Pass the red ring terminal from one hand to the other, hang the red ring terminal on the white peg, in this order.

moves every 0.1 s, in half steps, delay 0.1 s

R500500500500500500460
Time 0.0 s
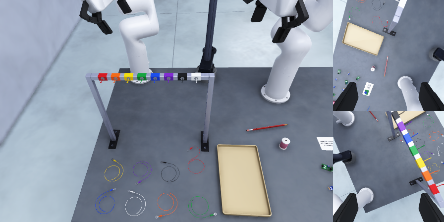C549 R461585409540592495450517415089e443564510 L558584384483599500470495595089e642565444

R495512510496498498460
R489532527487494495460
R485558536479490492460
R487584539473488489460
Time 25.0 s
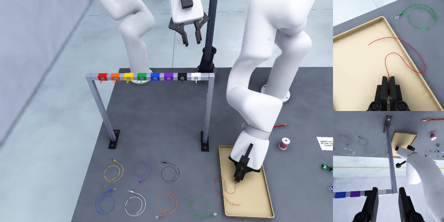C549 R515609418516572433599491514032e418578520 L550695340468580449415500553003e577572427

hold
hold
L496494504504498504500
L490478504507496510500
L484462501511494517500
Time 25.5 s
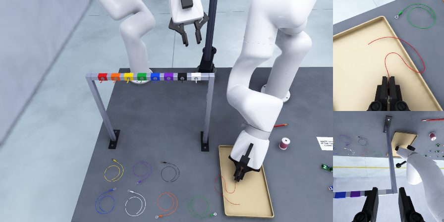C549 R515609418516572433599491514032e418578520 L550695341467580450415497552003e578571427

L486462502516492520500
L489470505519492523500
L490478507522492526500
L493484507525492526500
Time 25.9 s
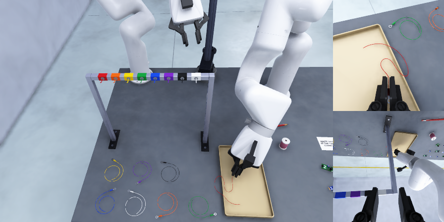C549 R515609418516572433599491514032e418578520 L547688342457580458414478546003e588567426

L493486510527492526500
L491484511528494524500
L491480511530496521500
L488472511532496519500
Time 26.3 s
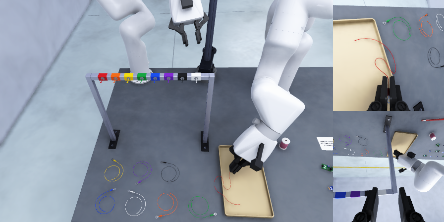C549 R515609418516572433599491514032e418578520 L545684344445579471418455535003e595565426

L485468511533496518500
L481458512533496515500
L478450512535496511500
L474440513536496510500
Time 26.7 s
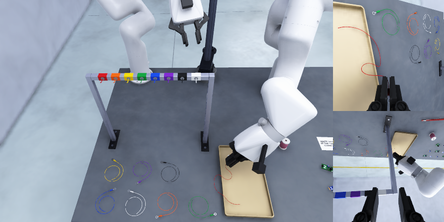C549 R515609418516572433599491514032e418578520 L541676346437577488423439519003e601563428

L471434513537498507500
L470424512537498504500
L468420516540498501500
L467412514538496500500
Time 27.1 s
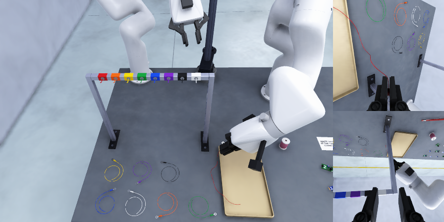C549 R515609418516572433599491514032e418578520 L535662350434575507425434499003e605562430

L464410514537496498500
L463404516538496497500
L463404519537496496500
L463402519536494494500
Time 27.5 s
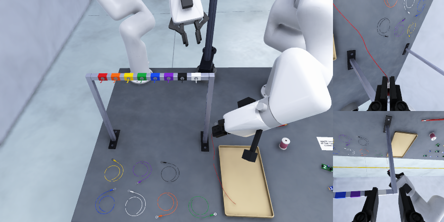C549 R515609418516572433599491514032e418578520 L528643353436572525423439478003e606562431

L461400520537494493500
L463398519536494491500
L464402520534494490500
L468410519530492491500
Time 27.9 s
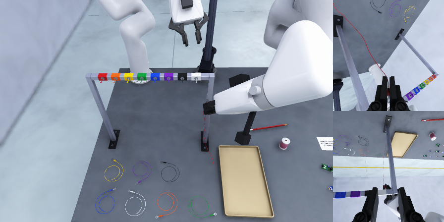C549 R515609418516572433599491514032e418578520 L521622358439568540421453460003e604562429

L473424517527494491500
L478442512521496494500
L484460509514496495500
L491480505507498499500
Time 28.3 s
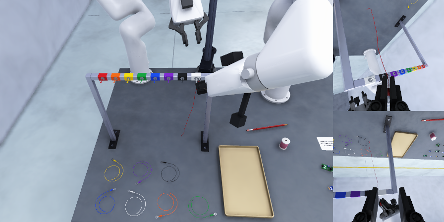C549 R515609418516572433599491514032e418578520 L516607361442565548421467449003e601563426

hold
hold
L500498500
hold
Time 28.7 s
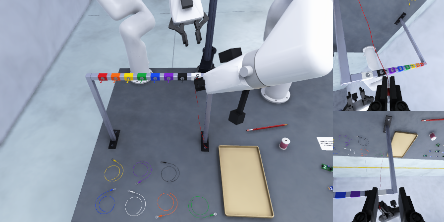C549 R515609418516572433599491514032e418578520 L516606362441564550421468448003e600564425

hold
hold
hold
hold
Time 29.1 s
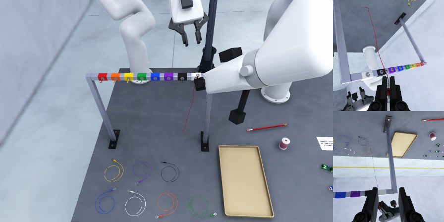C549 R515609418516572433599491514032e418578520 L516605362441564549421468448003e600564425

hold
hold
hold
hold
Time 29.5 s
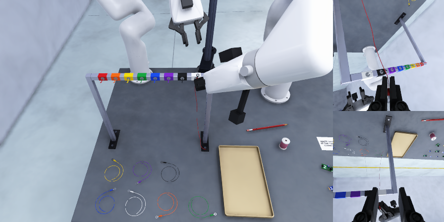C549 R515609418516572433599491514032e418578520 L516605362441564549421468448003e600564425

hold
hold
hold
hold
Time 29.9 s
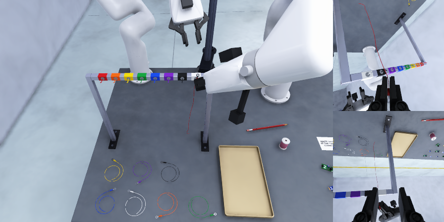C549 R515609418516572433599491514032e418578520 L516605362441564549421468448003e600564425

hold
hold
hold
hold
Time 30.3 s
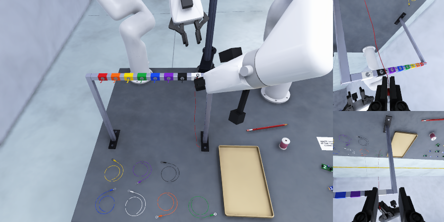C549 R515609418516572433599491514032e418578520 L516605362441564549421468448003e600564425

hold
hold
hold
hold
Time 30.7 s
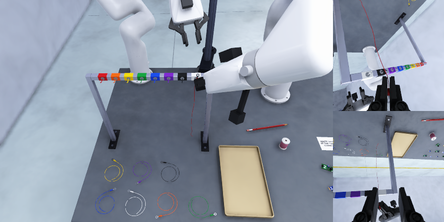C549 R515609418516572433599491514032e418578520 L516605362441564549421468448003e600564425

hold
hold
hold
hold
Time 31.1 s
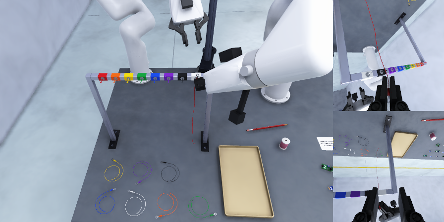C549 R515609418516572433599491514032e418578520 L516605362441564549421468448003e600564425

hold
hold
hold
hold
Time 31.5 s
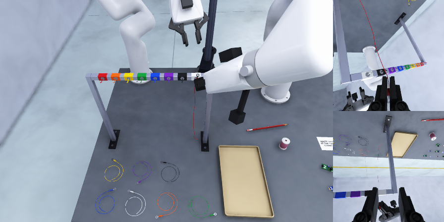C549 R515609418516572433599491514032e418578520 L516605362441564549421468448003e600564425

hold
hold
hold
hold
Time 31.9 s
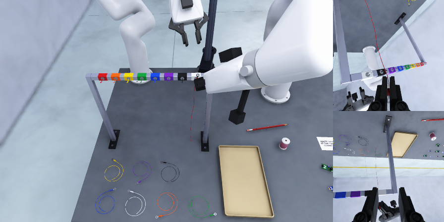C549 R515609418516572433599491514032e418578520 L516605362441564549421468448003e600564425

hold
hold
hold
hold
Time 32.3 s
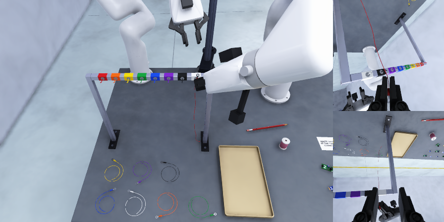C549 R515609418516572433599491514032e418578520 L516605362441564549421468448003e600564425

L500512503
L500524508
L498542516
L499550517
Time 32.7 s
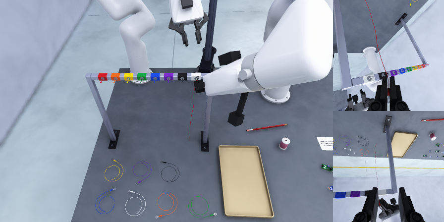C549 R515609418516572433599491514032e418578520 L516609363441564550421468448003e600564426

L502546517
L502528514
L500516511
L498514510
